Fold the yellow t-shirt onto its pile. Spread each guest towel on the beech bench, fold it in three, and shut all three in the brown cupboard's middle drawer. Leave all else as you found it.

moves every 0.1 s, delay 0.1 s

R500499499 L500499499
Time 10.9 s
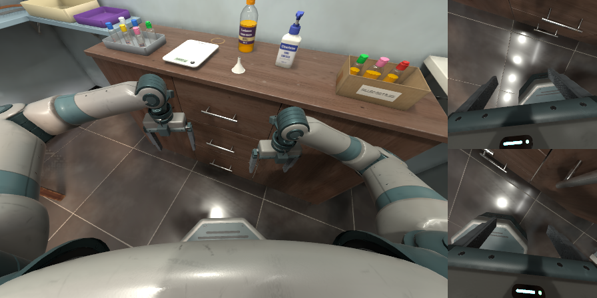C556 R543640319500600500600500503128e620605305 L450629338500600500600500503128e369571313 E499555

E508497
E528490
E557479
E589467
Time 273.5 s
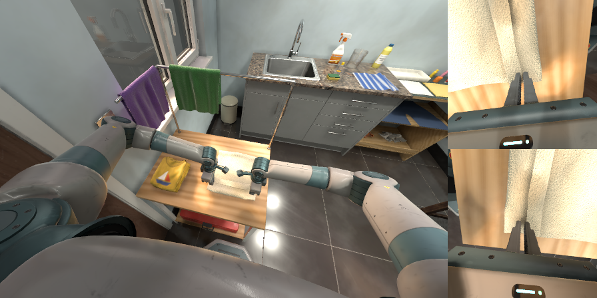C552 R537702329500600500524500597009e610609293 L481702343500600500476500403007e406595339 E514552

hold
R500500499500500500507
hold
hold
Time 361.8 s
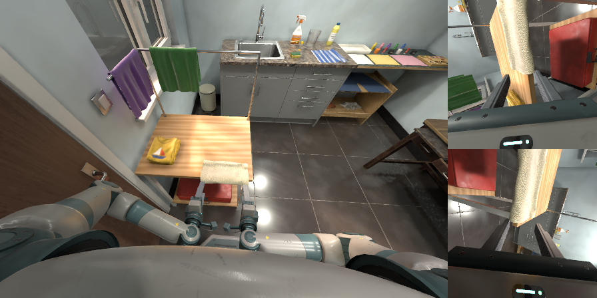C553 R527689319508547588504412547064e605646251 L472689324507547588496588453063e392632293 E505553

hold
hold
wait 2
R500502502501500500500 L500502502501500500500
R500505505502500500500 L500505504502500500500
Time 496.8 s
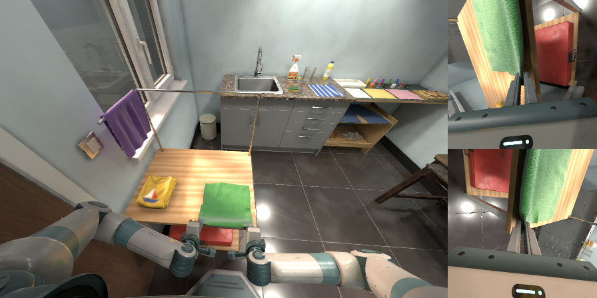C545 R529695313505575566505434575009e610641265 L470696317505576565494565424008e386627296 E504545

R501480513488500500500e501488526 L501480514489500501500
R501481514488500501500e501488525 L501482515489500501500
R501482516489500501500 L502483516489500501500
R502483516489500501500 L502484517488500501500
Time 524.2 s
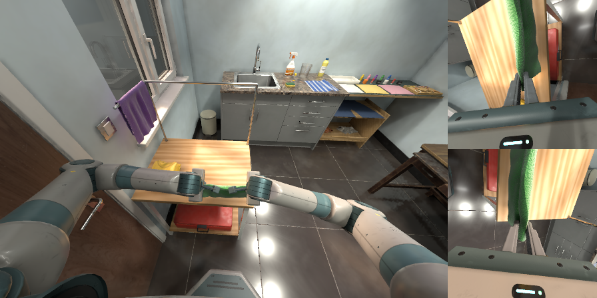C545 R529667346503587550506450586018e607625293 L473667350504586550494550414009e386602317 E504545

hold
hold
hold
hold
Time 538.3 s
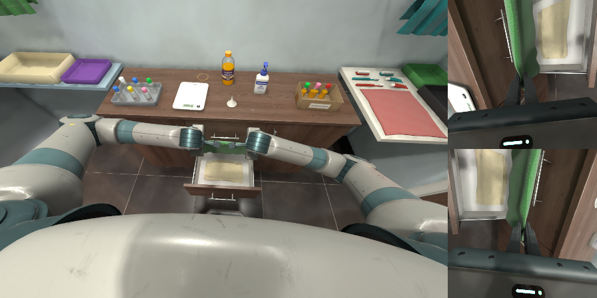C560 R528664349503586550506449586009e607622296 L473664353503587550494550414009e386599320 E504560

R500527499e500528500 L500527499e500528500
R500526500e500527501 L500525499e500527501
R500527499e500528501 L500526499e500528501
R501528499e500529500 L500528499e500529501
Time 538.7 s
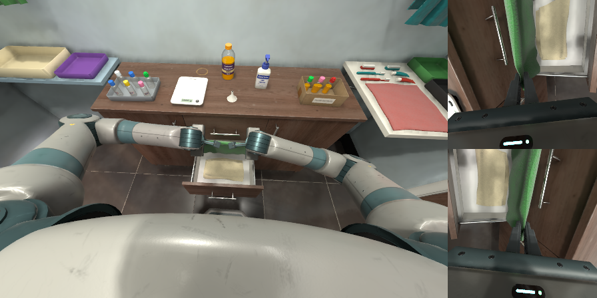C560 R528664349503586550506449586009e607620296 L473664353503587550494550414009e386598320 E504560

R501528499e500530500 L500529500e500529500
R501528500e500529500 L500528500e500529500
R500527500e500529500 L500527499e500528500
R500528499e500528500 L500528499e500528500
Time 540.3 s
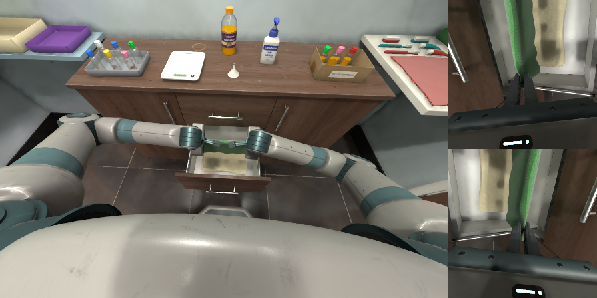C560 R528662349503586550506449586009e607620297 L473662353503587550494550414009e386597321 E504560

hold
R500501499
R500500499
hold
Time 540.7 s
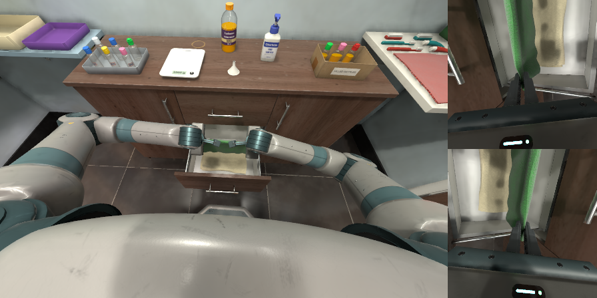C560 R528662349503586550506449586009e607620297 L473662353503587550494550414009e386597321 E504560

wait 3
R500500502 L500500502
R500502505501500500500 L499501505501500500500
R500503510502500500500 L499503509502500500500
R499505514503500500500 L498505513503500500500
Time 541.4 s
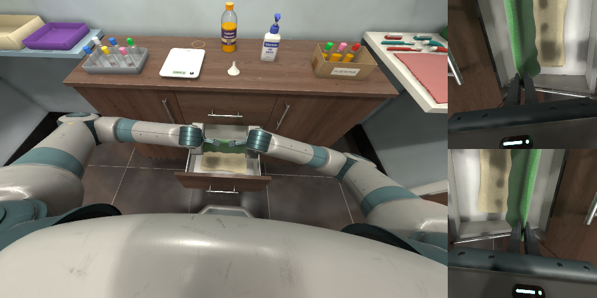C560 R528662350503586551505449586009e607620297 L473662354503586550494550414009e386597321 E504560

R499507517503500500500 L498507515503499500500
R499509519503500500500 L498508517503499500500
R499510519504500500500 L499509518504499500500
R499510520504500500500 L499510519504500500500
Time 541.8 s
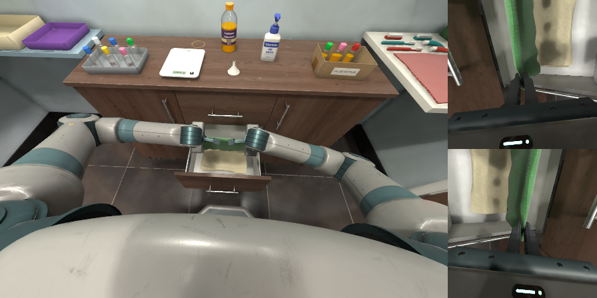C560 R528665356503585553505447585009e606620297 L472665359503585553495553415009e386597320 E504560

R500511519504500500500 L499511518504500500500
R500511519504500500500 L499511518504500500500
R500512518504500500500 L500512517504500500500
R501512518504499500500 L500512517504500500500
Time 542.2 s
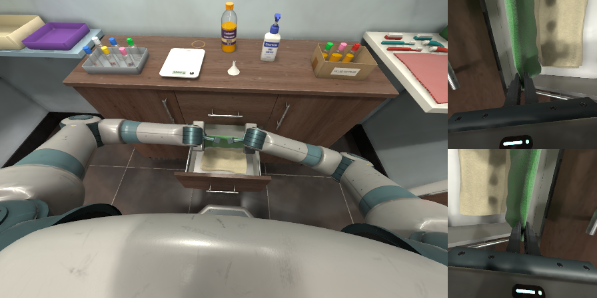C560 R528669363503582557504443582009e605620297 L472669366503582557496557418009e387599320 E504560

R501513518504500500500 L500513518504500500500
R501513519 L501514518
R501515518503500500500 L501515518503500500500e506504501
R501516517503500500500 L501516517503500500500e507504501
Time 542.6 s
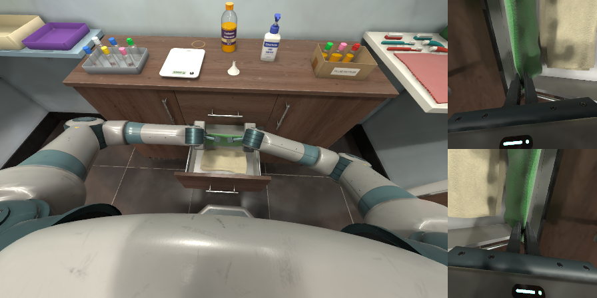C560 R528673368503581559504441581009e605621297 L472673371503581559496559419009e388600319 E504560

R501516513 L501516514
R501516509 L500516509
R501517502500500501500 L500516502500500500500
R500518495498500501500 L499517495498500500500
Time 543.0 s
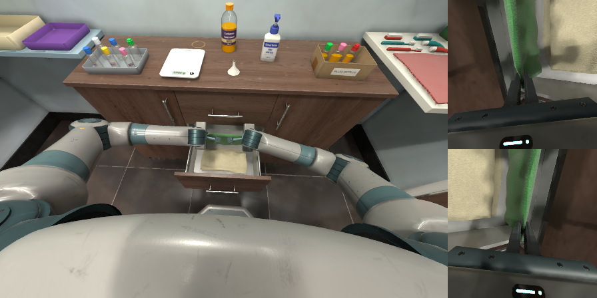C560 R528679372503580560504440580009e603622297 L472680375503580560496560420009e390603319 E504560

R500518488497500501500 L500518489497500500500
R500518484496500500500 L499519484496500500500
R500518482495500500500 L499518482495500500500
R499518482494500500500 L499517482494500500500
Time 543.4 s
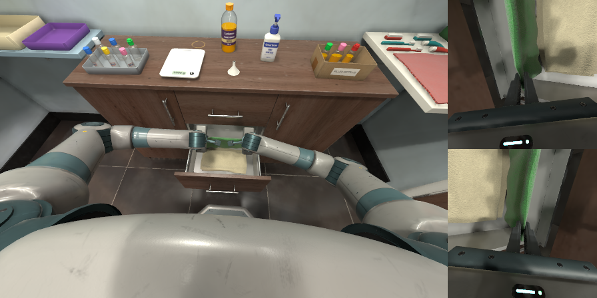C560 R528685369502582558504442582009e603624295 L472685372503582557496557418009e390605318 E504560

R499517482494501500500 L499516482494500501500
R499516482494501500500 L499516481494500501500
R499515481493501501500 L499516480494500501500
R499515480493500501500 L499516480493500500500
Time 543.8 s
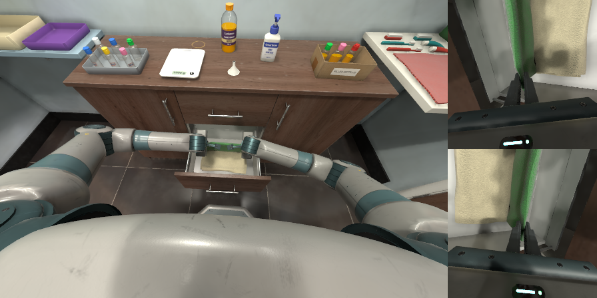C560 R527691363503586551504449586009e602626293 L472691366502586551496551414009e391607316 E504560

R499515480493500501500 L499515480493500500500
R499516480493500500500 L499515481493500500500e501502500
R499516480493500500500 L498515480493500501500
R499515481492500500500 L498516480492500501500
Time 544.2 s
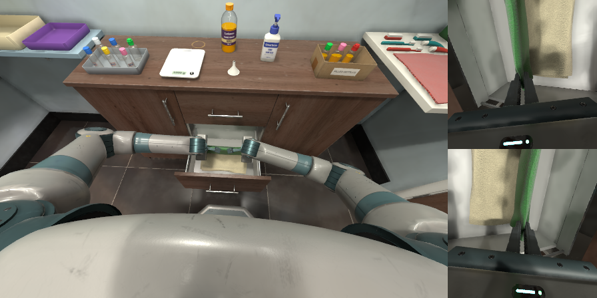C560 R527696357502589545504455589009e602627291 L471696360502589545496545411009e391608316 E504560

R499515481491500501500 L498515481491500501500
R499516481490500501500 L499516480491500500500
R499516480490500501500e498500501 L499516480490500500500
R499516480490500500500 L499516480490500500500
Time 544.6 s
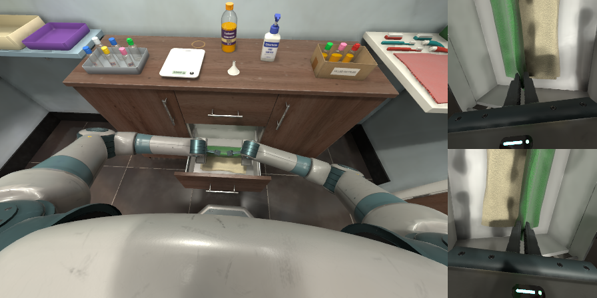C560 R527700352502593537505463593009e602628290 L471700354502593537496537407009e391609315 E504560

R499516480490500500500 L499516480490501501500
R499516480490500500500 L498515480490500501500
R499514481490500501500 L498514481490500501500
R499511483491500501500 L499511483491500500500
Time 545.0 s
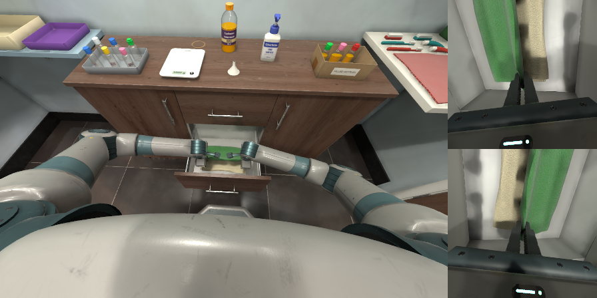C560 R527706346501596527505473596009e601629290 L471706348501596527495527404009e392610315 E504560

R500508486493500501500 L499508487493500500500
R500506489494500500500 L499506490495500500500
hold
L500502496
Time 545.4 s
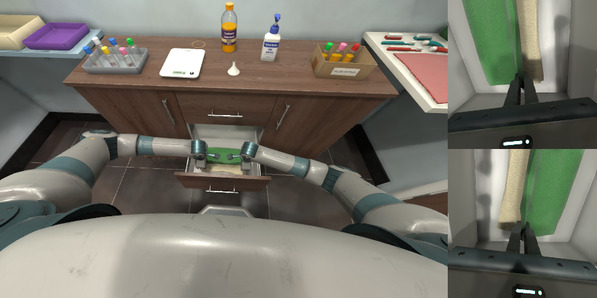C560 R526709341501598520505480598009e600629290 L470709344501598520496520402009e392611315 E504560

hold
hold
hold
R500499498499500500510 L500498498498500501506
R500498495497500500530 L499497496496500501530
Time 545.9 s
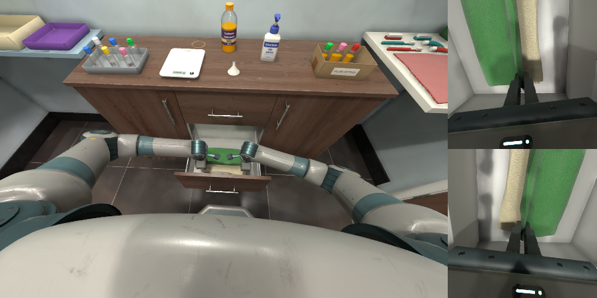C560 R526709341501598519505481598009e600629290 L470709344501598520496520402009e392611315 E504560

R500496492495500500500 L499495494494500501500
R499495490493500500508 L499494492492500501508
R499495488492500500500 L499495489491500501500
R499496487490500501506 L500495487490500501506
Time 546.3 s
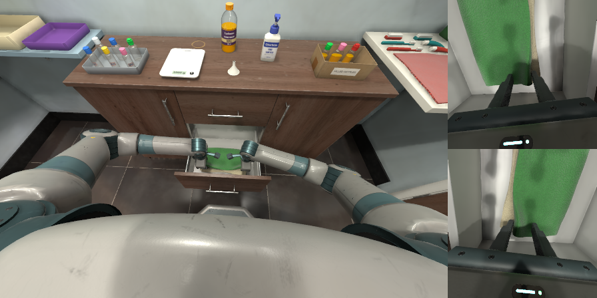C560 R526708339501599514505486599047e600629291 L470708342500599513495513401047e393610316 E504560

R500495488490500501500 L500495488490500500500
R500493490491500501500 L500493490491500500500
R500488494493500500500 L500488494493500500500
R500483497 L500483497
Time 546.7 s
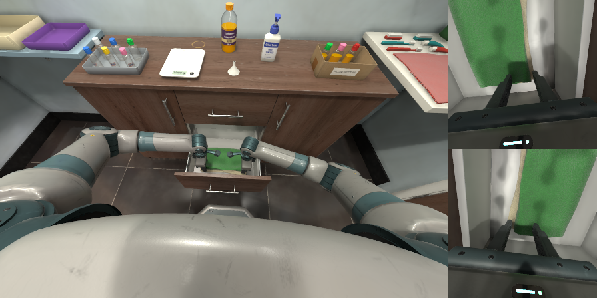C560 R526707335500600504505496600053e600628292 L470707338500600503495503400053e393608317 E504560

R500477499 L500476499
R500472499 L500472500e496485509
R500470500 L500470500
R500470501 L500470501
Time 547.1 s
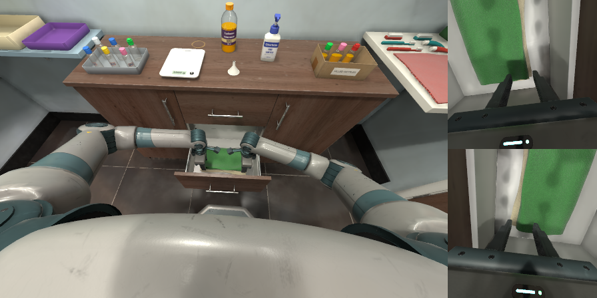C560 R526700335500600501505499600053e601626295 L470699338500600501495501400053e392604319 E504560

R500472502501500500500 L500472502501500500500
R500473503503500500500 L501473503502500500500
R500473503504500500500 L501473504504500500500
R501473504504500500503 L501473504504500500503
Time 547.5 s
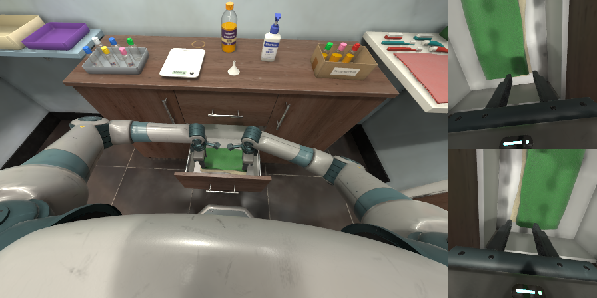C560 R526692336500600502505498600053e602624296 L470692339500600501495501400053e390601321 E504560

R501473505505500500500 L500473505505500500500
R501474506505500499500 L500474506505500500500
R501474506505500499500 L501474507505500500500
R500474506504500500500 L501475507504500500500
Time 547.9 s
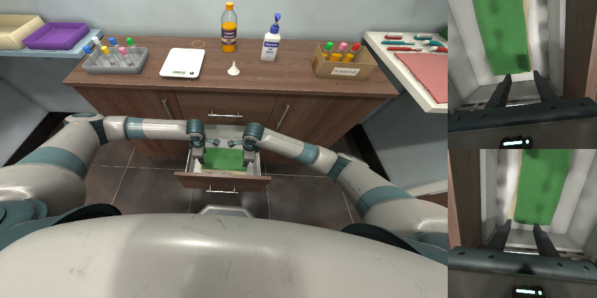C560 R526683337500600508505492600056e603621298 L470682341500600507495507400056e388597322 E504560

R501476506504500500500 L501476507504500500500
R500479506504500500500 L501479506504500500500
R500484505 L500483504
R500488503 L500487503
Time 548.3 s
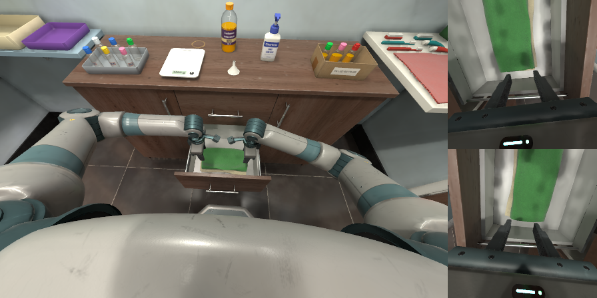C560 R526675340501599513505487599056e604619300 L470675343500599512495512401056e387594323 E504560

R500492502501500500500 L500492502501500500500
hold
hold
hold
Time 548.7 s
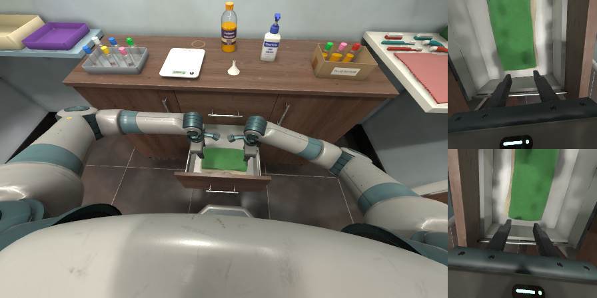C560 R526673340501599514505486599056e604618301 L470673344500599513495513401056e387593323 E504560

hold
L500498499
R500496499e500495501 L500496499e501495501
R500493499e500492501 L500492499e501491501
R500488500e500487501 L500488500e501487501
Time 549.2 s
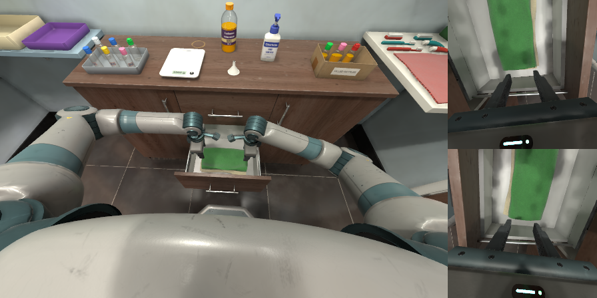C560 R526673340501599514505486599056e604618301 L470673344500599513495513401056e387593324 E504560

R500484499e500484500 L501484500e501484501
R500480500e499480500 L501480500e501480500
R500475499e499476500 L501476499e501476500
R500471499e499473501 L500471499e500473500
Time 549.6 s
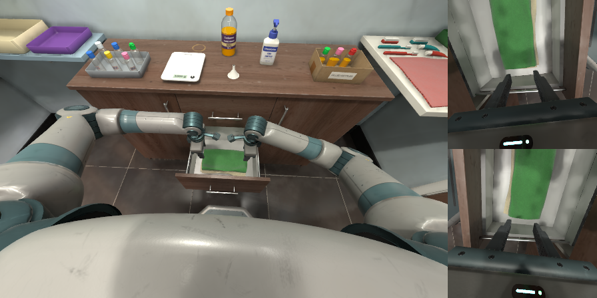C560 R526673340501599514505486599056e604619301 L470673344500599513495513401056e387593324 E504560

R500467499e500471502 L500468499e500471501
R500466500e500470502 L500466499e500470501
R500466500e500470502 L500466499e500469501
R500469499e499470501 L500468500e500470500
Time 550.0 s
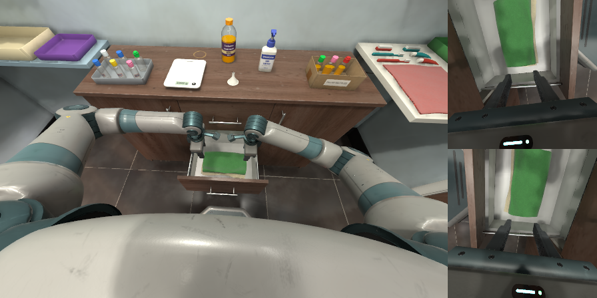C560 R526672340501599514505486599056e604618301 L470672344500599513495513401056e387593324 E504560

R500469499e499470501 L500468500e500470500
R500470499e499470500 L500469500e500471500
R501470499e500470500 L500470499e500471500
R501470499e500471500 L500470499e500471500
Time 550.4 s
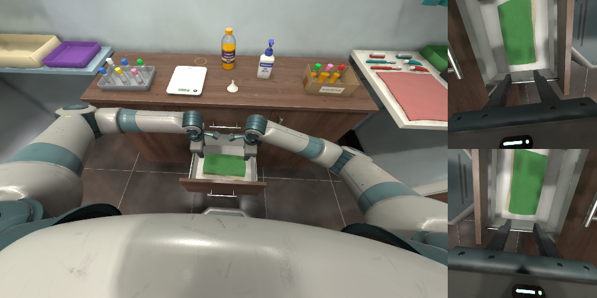C560 R526672340501599514505486599056e604617301 L470671344500599513495513401056e387592324 E504560

R501471499e500471500 L500471499e501471500
R500470499e499471500 L500470499e501471500
R500469500e499470501 L500469499e501470500
R500468500e499470501 L500468499e501470501
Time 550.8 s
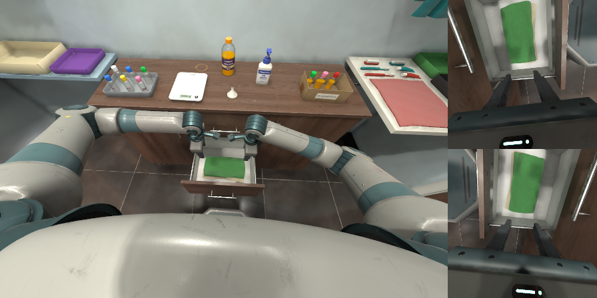C560 R526672340501599514505486599056e604618301 L470671344500599513495513401056e387593324 E504560

R500469500e499470501 L500469499e501470501
R500470499e499471501 L500471499e501471500
R500472499e499471500 L500472499e501472500
R500470499e499471500 L500470500e501471500
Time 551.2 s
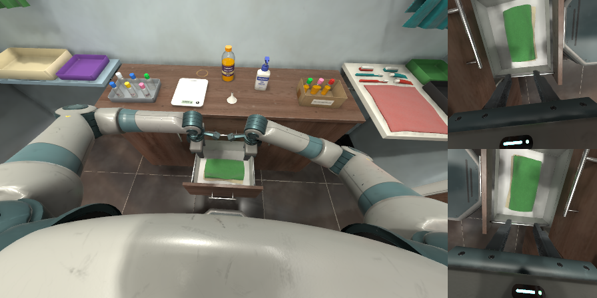C560 R526671340501599514505486599056e604617301 L470671344500599513495513401056e387592324 E504560

R500471499e499471500 L500470500e501471500
R500469499e500470501 L501468500e501470501
R500470499e500470501 L500470499e501471501
R500470499e500471501 L500470499e501471500
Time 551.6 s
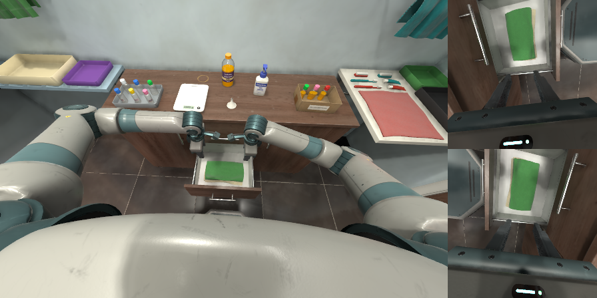C560 R526672340501599514505486599056e604618301 L470671344500599513495513401056e387593324 E504560

R500471499e499471500 L500472499e501472500
R500470499e499471500 L500470499e501471500
R500469499e499470501 L500469499e501470500
R501470499e500470500 L500470499e501471500
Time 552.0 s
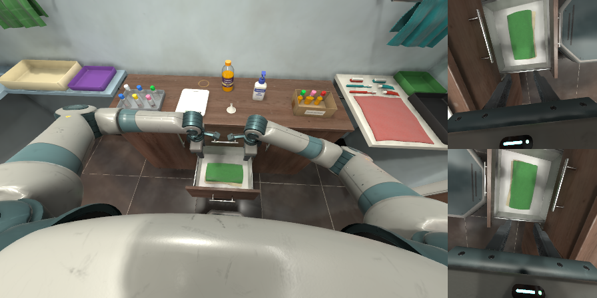C560 R526672340501599514505486599056e604618301 L470672344500599513495513401056e387593324 E504560

R501470499e500470501 L500470499e501471500
R501470499e500471501 L500470499e501471500
R500470499e499471501 L501470499e501471501
R500470499e499471501 L500470499e501471501
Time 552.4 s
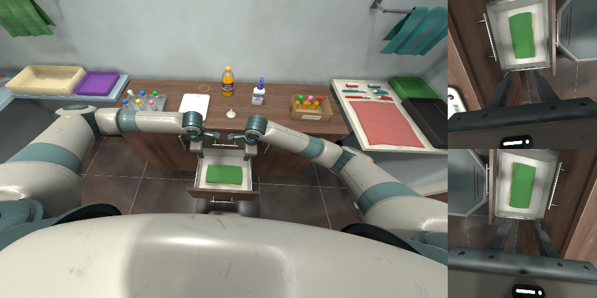C560 R526672340501599514505486599056e604618301 L470671344500599513495513401056e387593324 E504560

R500471499e499472501 L500471499e501472500
R500472499e499472500 L500472499e501473500
R500472499e499472500 L500471499e501472500
R500470500e499471501 L500470499e501471500
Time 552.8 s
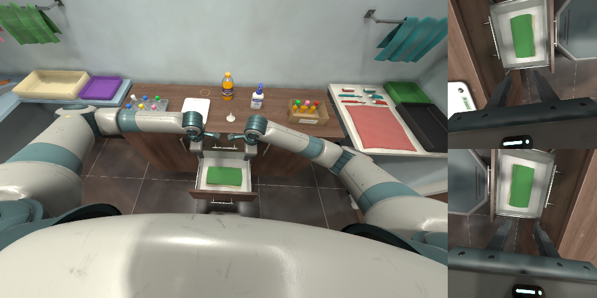C560 R526672340501599514505486599056e604618301 L470671343500599513495513401056e387593324 E504560

R500471499e499471501 L501471499e501471501
R500471499e499471501 L501471499e501472500
R500471499e499471500 L500471499e501472500
R500471499e499471500 L500471499e501471500
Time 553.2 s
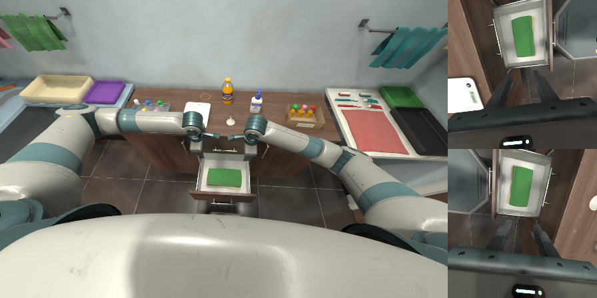C560 R526672340501599514505486599056e604618301 L470672343500599513495513401056e387593324 E504560

R500473499e499471499 L500473499e501472500
R500477499e499473499 L500477499e501474500
R501481499e500478499 L500481499e501479500
R501485499e500484500 L500485499e501485500
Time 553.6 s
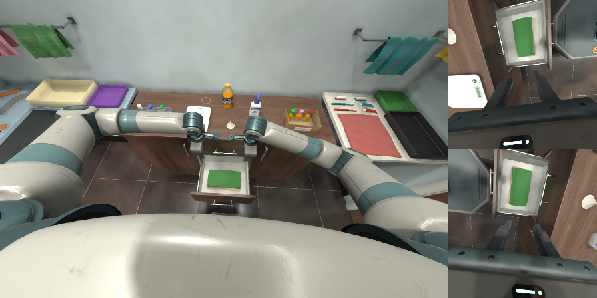C560 R526673340501599514505486599056e604618301 L470673344500599513495513401056e387592323 E504560

R501489499e500490501 L500489499e501490500
hold
hold
hold
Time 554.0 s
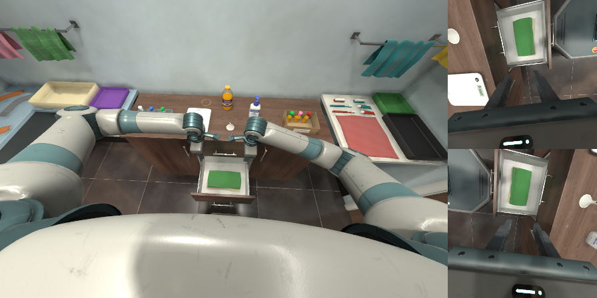C560 R526673340501599514505486599056e604618300 L470673343500599513495513401056e387592323 E504560

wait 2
L501499499 B500500501
R500499499 B499499505
B497499511
B496498517
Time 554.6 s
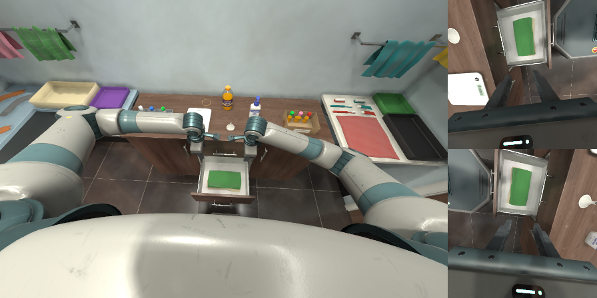C560 R526673340501599514505486599056e604618300 L470673343500599513495513401056e387592323 E504560

B495497523
B493496528
B492496533
B491495538
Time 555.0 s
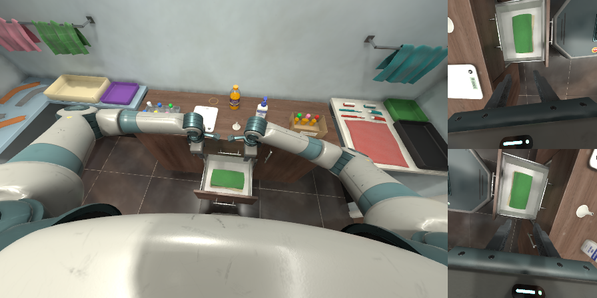C560 R526673340501599514505486599056e604618300 L470673343500599513495513401056e387592323 E504560

B491495543
B489494548
B488493552
B487492556
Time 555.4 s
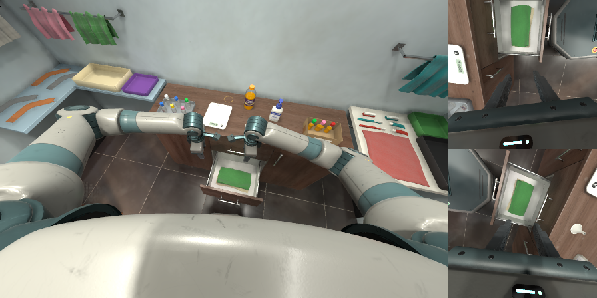C560 R526673340501599514505486599056e604618300 L470673343500599513495513401056e387592323 E504560

B487492561
B485492565
B484491568
B484490571
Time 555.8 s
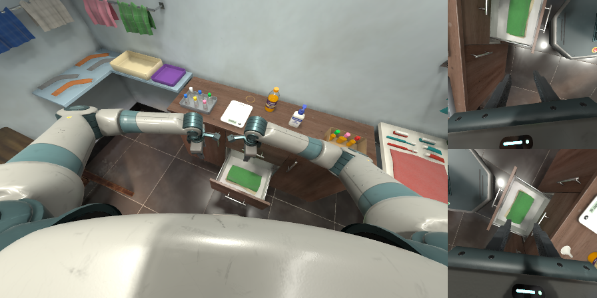C560 R526673340501599514505486599056e603618302 L470673343500599513495513401056e385592319 E504560

B484490575
B483490578
L500499499 B482489580
B481489582
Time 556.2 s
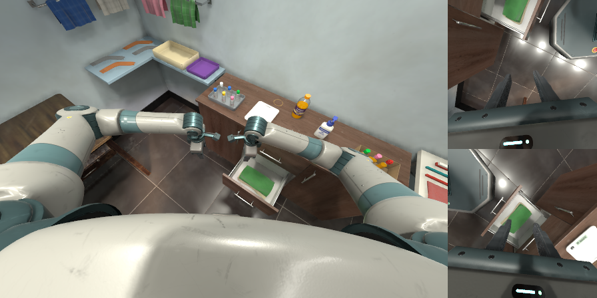C560 R526673340501599514505486599056e604618300 L470673343500599513495513401056e387592323 E504560

B481489584
B481488585
B481488586
B481488587
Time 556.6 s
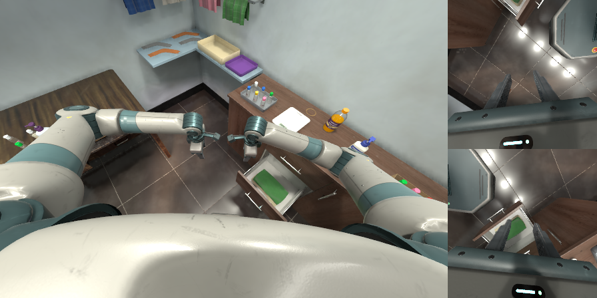C560 R527673340501599514505486599056e602618303 L471673343500599513495513401056e385592319 E504560

B481488587
B480488588
B480488587
B481488587
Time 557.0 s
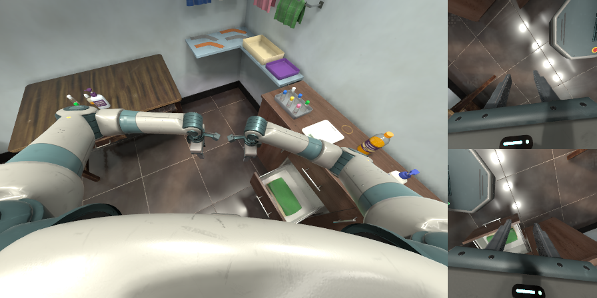C560 R526673340501599514505486599056e604618300 L470673343500599513495513401056e387592323 E504560

B481488586
B481489584
B481489582
B482489581
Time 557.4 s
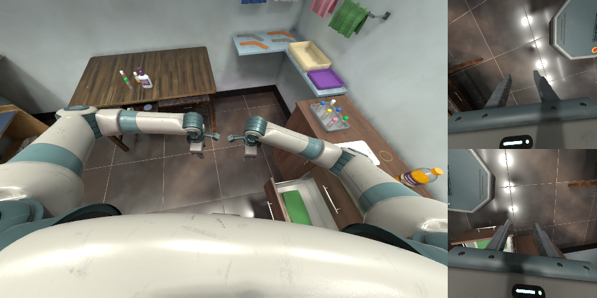C560 R526673340501599514505486599056e602618303 L470673343500599513495513401056e385592319 E504560

B483489579
B483490576
B484490572
B484491569
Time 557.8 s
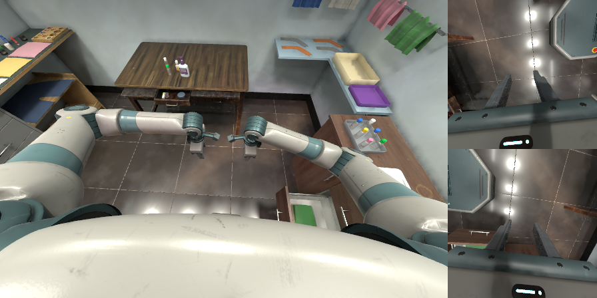C560 R526673340501599514505486599056e604618301 L470673343500599513495513401056e387592323 E504560

B485491566
B486492562
B487492558
B488493554
